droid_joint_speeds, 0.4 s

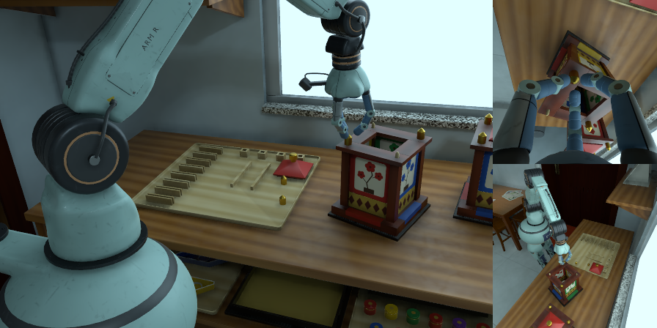R joints 34 34 87 2 51 -17, 479 -325 229, 6 -5 -100, 95 -32 7, 19, tips 0 -17 146, 15 9 146, -16 9 146. Torso joints 322. Base. Camera -532 -498 660, 82 35 -45, 36 -93 -6

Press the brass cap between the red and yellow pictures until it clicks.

[0.00, 0.00, 0.00, 0.00, 0.00, 0.00, 0.96, 0.000, 0.013, 0.000, -0.012, -0.008, 0.000, 0.013, -0.006, 0.000, 0.000, 0.000, 0.000, 0.000]
